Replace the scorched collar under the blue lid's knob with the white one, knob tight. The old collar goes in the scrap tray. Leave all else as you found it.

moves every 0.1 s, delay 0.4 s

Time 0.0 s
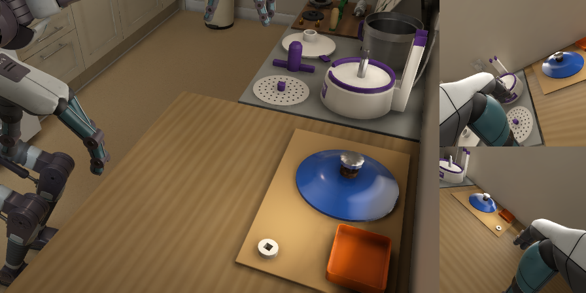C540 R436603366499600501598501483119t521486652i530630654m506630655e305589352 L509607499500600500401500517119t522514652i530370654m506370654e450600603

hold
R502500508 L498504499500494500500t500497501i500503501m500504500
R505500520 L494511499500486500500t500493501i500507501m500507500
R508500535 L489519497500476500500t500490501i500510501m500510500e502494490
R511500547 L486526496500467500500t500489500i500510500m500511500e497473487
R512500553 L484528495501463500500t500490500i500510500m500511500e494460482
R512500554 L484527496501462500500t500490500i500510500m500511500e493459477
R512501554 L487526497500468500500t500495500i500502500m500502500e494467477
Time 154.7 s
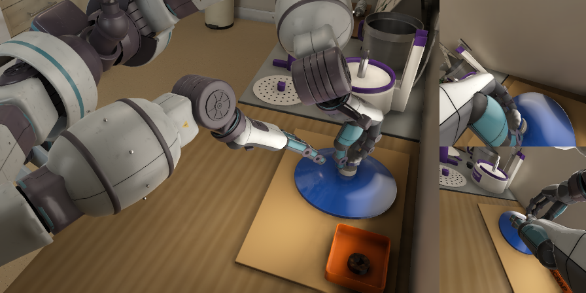C540 R517653404500600500595500530035t573628592i538677620m506690626e404612324 L566648415500600500415500447039t521471653i530412654m506412654e539570513

L500500500499537500500
L500500500499535501500e505516534
L500500500499533501500
L500500500499531501500
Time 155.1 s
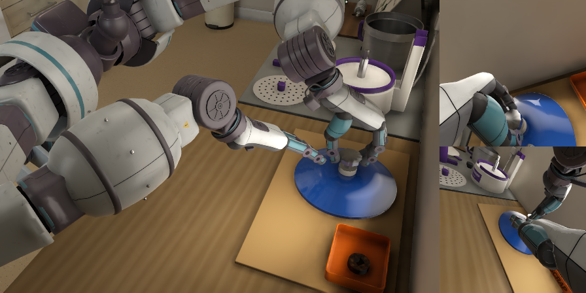C540 R517653405500600500595500530035t573628592i538677620m506690626e404612324 L566648415500600501401500512039t521472653i530412654m506413654e548582533

L500500500499530501500e503517521
L500500500500529501500
L500500500500529501500
L500500500499529501500e504518508
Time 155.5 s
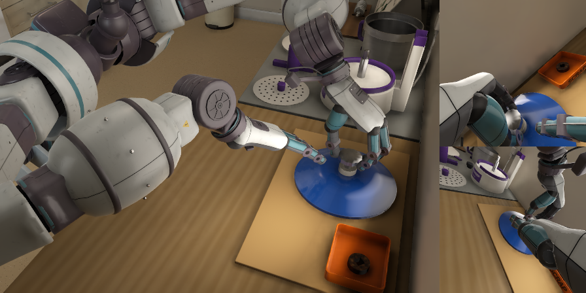C540 R517653405500600500595500530035t573628592i538677620m506690626e403612324 L565648416500600501421500561039t521472653i530412654m506413654e551590547

L500500500499531501500
L500500500500533501500
L500500500500535501500
L500500500500537500500e506524481
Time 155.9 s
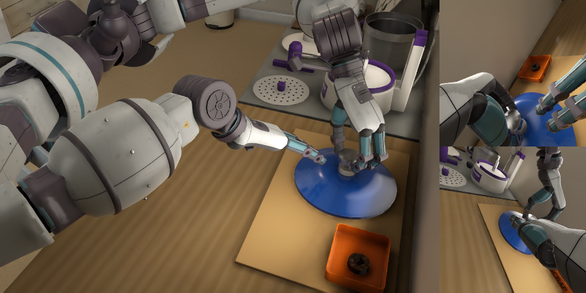C540 R517653404500600500595500530035t573628592i538677620m506690626e404613324 L565648416500600501455499589039t521472653i530412654m506413654e553598554

L500500500501540500500
L500500500501543501500e504520465
L500500500501541501500
L500500500501535501500
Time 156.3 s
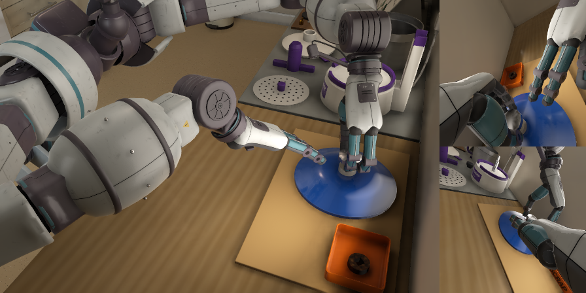C540 R517653404500600500595500530035t573628592i538677620m506690626e404612324 L565648416500600500503500600039t521472653i530412654m506413654e555608553

L500500500501522500500e500502475
hold
hold
L499500500501500501500
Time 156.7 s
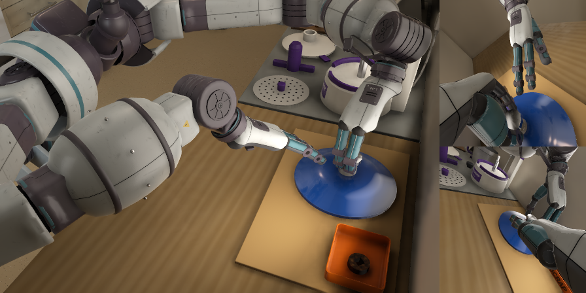C540 R517653404500600500595500530035t573628592i538677620m506690626e404612324 L565648416501600499560500580039t522472653i530412654m506413654e556616541

hold
Lt502479495i500513497m500508498
Lt501492498i500505499m500503499
L500500500t500501500i500499500m500499500
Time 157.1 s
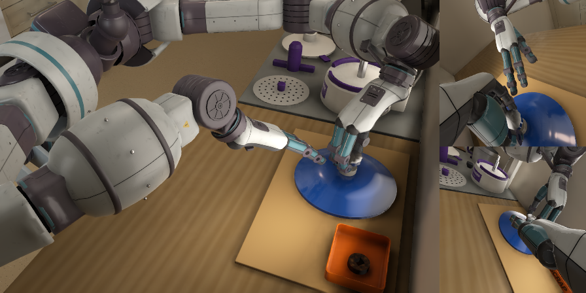C540 R517653404500600500595500530035t573628592i538677620m506690626e404612324 L566648416501600499574500567039t522472653i530412654m506413654e556617535

L501500501500499500500
L503499501500497500500i500499500m500499500
L503499501500492500500t500501500i500499500m500499500
L502500500500485500500t500502500i500498500m500498500
L501500500500477500500t500506500i499494500m500494500e500494523
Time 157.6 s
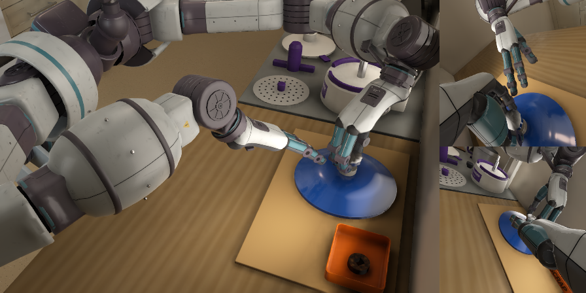C540 R517653404500600500595500530035t573628592i538677620m506690626e404612324 L566648416500600500574500567041t522473653i530412654m506412654e556617534

L501500501500469500500t500506500i499493500m500493500
L500499500500463499500i499494500m500495500e497484533
L499499500499461499500i500499500m500499500e495477532
L499498499498461500500i500502500
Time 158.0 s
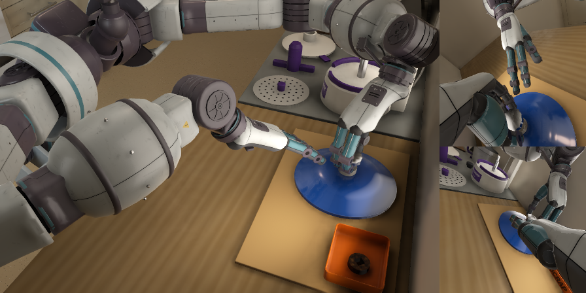C540 R517653404500600500595500530035t573628592i538677620m506690626e404612324 L566648416500600500565500576045t522474653i530408655m506410655e556617538

L499500499499461500500e493470519
L500501499499462500500
L500499499499463499500
L499500499499463499500
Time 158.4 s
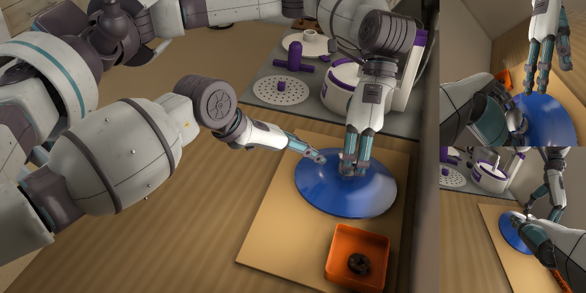C540 R517653405500600500595500530035t573628592i538677620m506690626e404612324 L566648416500600502519498598057t521480653i529402655m506404655e555610550

L499499499500462499500e494472487
L500500499500462499500
L501499498500460499500e494474475
L501501499500458500500
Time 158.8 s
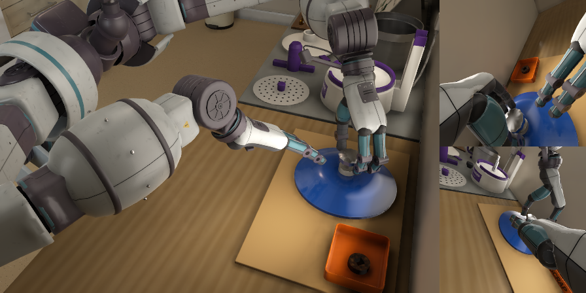C540 R517653404500600500595500530035t573628592i538677620m506690626e404612324 L566648416499600501463499593056t522480653i529404655m506404655e553598555

L501500499501455499500e493478459
L501500499501452499500
L501499499501449499500e490484446
L501500499501447499500
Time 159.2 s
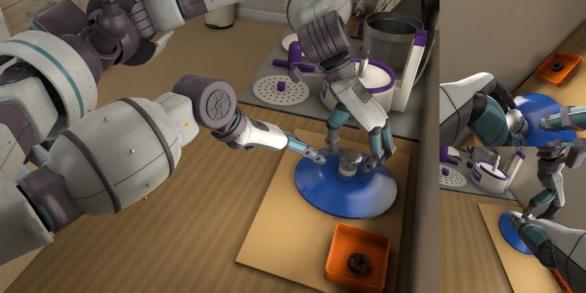C540 R517653405500600500595500530035t573628592i538677620m506690626e404612324 L566648416499600500418499558056t522480653i529404655m506404655e550588547

L501500499502445499500e489497443
L501500500502445500500
L501500500502445500500e486499450
L500501501502446500500e479487453
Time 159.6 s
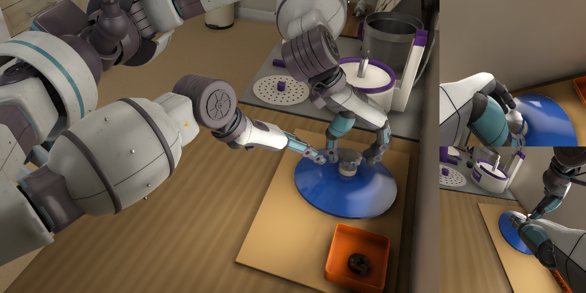C540 R517653405500600500595500530035t573628592i538677620m506690626e404612324 L567648416499600499400498491056t522480653i529404655m506404655e547581529

L500499501502450500500e480488460
L500498501501459500500e484491471
L501499500501477500500
hold
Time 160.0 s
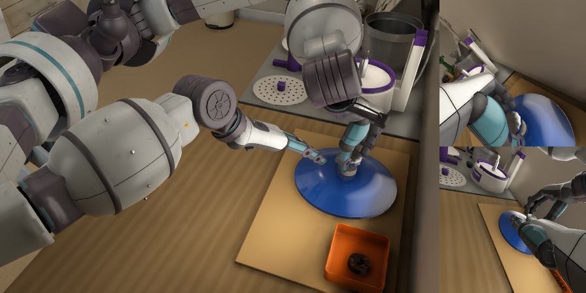C540 R517653404500600500595500530035t573628592i538677620m506690626e404612324 L567648416499600498431498428056t522480653i529404655m506404655e543581507

L500500500500499500500
hold
hold
L498500500t500498500i500502500m500502500
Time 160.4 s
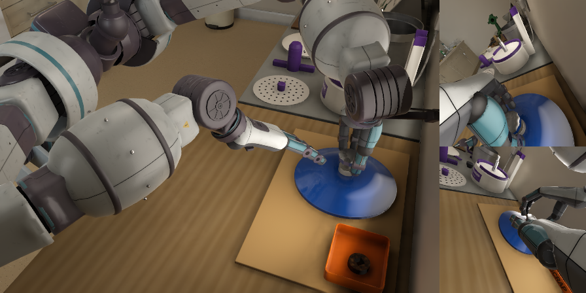C540 R517653404500600500595500530035t573628592i538677620m506690626e404612324 L568648416500600500492500400056t522480653i529404655m506404655e536577495

L496500499t500495500i500505500m500505500
L497500499m500505500
L499500500t500496500i500505500m500505500
Lt500496500i500505500m500505500
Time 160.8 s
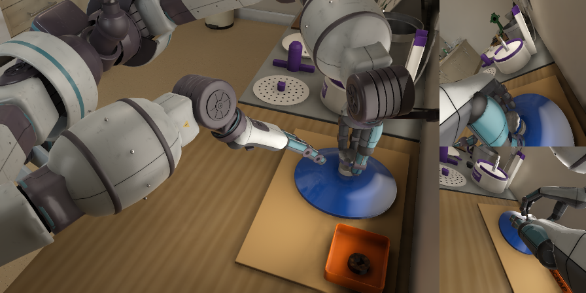C540 R517653404500600500595500530035t573628592i538677620m506690626e404612324 L568648416500600500493500400056t522480653i529404655m506404655e536577495

Li500505500m500505500
Lt500501500i501500500m500505500
Lt500495499i500503499m500502499
Lt501485497i500510498m500504498
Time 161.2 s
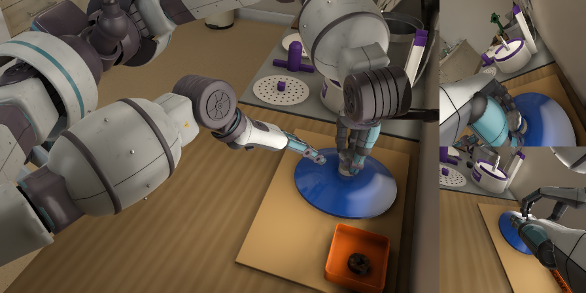C540 R517653404500600500595500530035t573628592i538677620m506690626e404612324 L566648416500600500493500400046t522476653i529409655m506410655e536577495

Lt502475494i500516496m501507497
Lt502473493i500517496m501508497
Li499518495m501510497
L500500500500502500500i499518496
L500500500500504500500
L500500500500511500500
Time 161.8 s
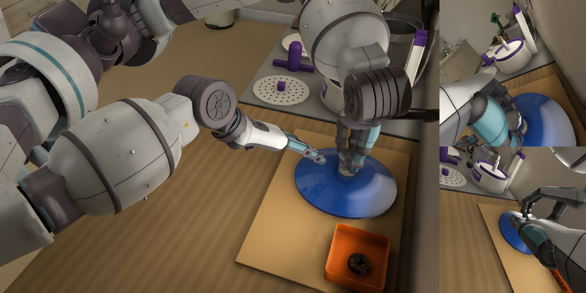C540 R517653404500600500595500530035t573628592i538677620m506690626e404612324 L567648416500600500493500400040t522473653i530413654m505413654e536577495

L500500499500519500500e499491508
L499500499500528500500
L499500499500535500500
L499500499500541500500e503486528
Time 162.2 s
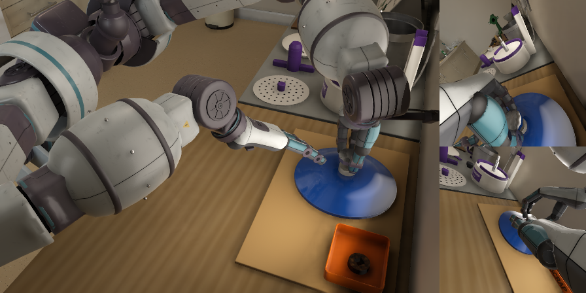C540 R517653404500600500595500530035t573628592i538677620m506690626e404612324 L567648416500600500490500401039t522472653i530413654m506413654e536577495

L499500499499545500500
L499500499499546500500e514502543
L499500500499546500500
L499500500499546500500e520520550
